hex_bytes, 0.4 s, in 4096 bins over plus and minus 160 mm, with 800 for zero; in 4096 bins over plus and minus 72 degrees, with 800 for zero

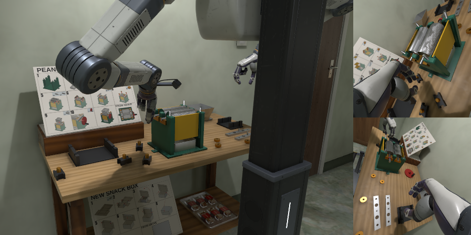R 335 213 1392, -1 100 0, -100 -1 5, 39, tips 15 20 124, 23 73 125, 6 73 125, -10 41 66, -22 39 59. L -104 318 1072, -13 99 1, -1 1 -100, 14, tips 16 -34 122, 23 -63 124, 6 -63 124, -10 -40 64, -21 -39 58. Base. Camera 1261, 0 28 96, 100 -1 0

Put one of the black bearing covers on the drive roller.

80080080080080080099680080080080080080080080080080080080080080080082C9D0BAD7CB894591BBA7F68528128047D58078007D480E8007FB819800800800800800800
